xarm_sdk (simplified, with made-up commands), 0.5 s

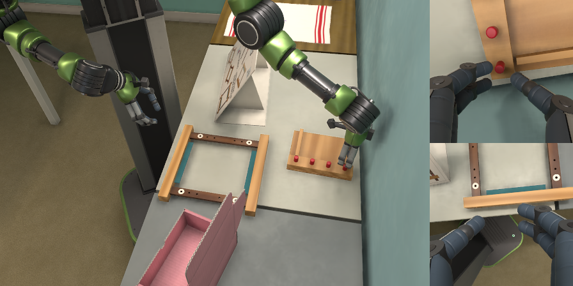R 197 -5 190, 25 43 -87, 84 -54 -3, 40, tips 0 -29 145, 12 28 147, -12 28 146. L 493 504 69, 6 -7 -100, -61 78 -9, 21, tips 0 20 145, 12 -19 147, -12 -18 147. Base. Camera 1054 -61 1008, -63 17 -76, 34 94 -6
right.set_servo_cartesian([196.6, -5.2, 189.8, -177.8, -29.7, 56.0])
right.set_gripper_position(268)
right.move_thumb(0.0, -29.1, 145.5)
right.move_index(11.5, 27.7, 146.7)
right.move_middle(-11.5, 27.9, 146.5)
left.set_servo_cartesian([493.2, 503.7, 68.6, -174.6, 0.2, -141.9])
left.set_gripper_position(144)
left.move_thumb(0.0, 19.8, 145.2)
left.move_index(11.5, -18.8, 146.7)
left.move_middle(-11.5, -18.4, 146.7)
base.move(0.0, 0.0, 0.0)

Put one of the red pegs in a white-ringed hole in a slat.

right.set_servo_cartesian([197.1, -6.0, 189.4, -177.8, -29.8, 55.9])
right.set_gripper_position(272)
right.move_thumb(0.0, -29.4, 145.4)
right.move_middle(-11.5, 28.3, 146.4)
left.set_servo_cartesian([494.3, 504.0, 59.4, -174.3, 0.1, -142.0])
left.set_gripper_position(130)
left.move_thumb(0.0, 18.4, 144.7)
left.move_index(11.5, -16.8, 146.2)
left.move_middle(-11.5, -16.4, 146.2)
base.move(-0.1, 0.0, 0.0)
